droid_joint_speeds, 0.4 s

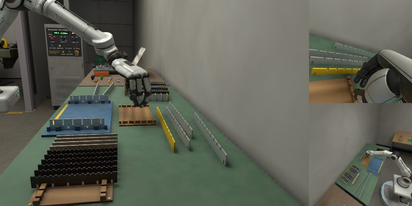R joints 27 38 83 -54 26 56, 736 -406 89, 9 -11 -99, 62 -77 15, 13, tips 21 50 176, 33 84 178, 9 83 177, -14 57 94, -30 55 85. Torso joints 524. Base. Camera 476 -1306 344, 33 91 -26, 94 -34 2

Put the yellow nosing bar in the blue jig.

[0.18, 0.19, -0.30, 1.23, -0.29, -1.49, 0.91, 0.000, 0.000, 0.000, 0.000, 0.000, 0.000, 0.000, 0.000, 0.000, 0.000, 0.000, 0.000, 0.000, 0.000, 0.000, 0.000, 0.000, 0.000, 0.000]
